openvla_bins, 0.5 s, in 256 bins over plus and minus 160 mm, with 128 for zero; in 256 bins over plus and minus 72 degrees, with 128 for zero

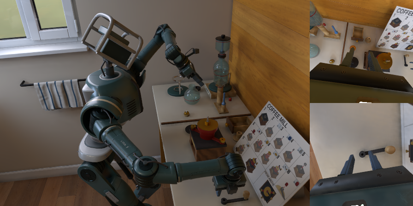R 276 351 1108, 2 68 73, 99 -13 9, 43. L 228 -107 1403, 68 63 36, 0 50 -87, 42. Base. Camera 933, -6 -86 -50

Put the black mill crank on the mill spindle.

130 150 142 128 128 129 99 128 128 128 128 128 128 97 128 128 128
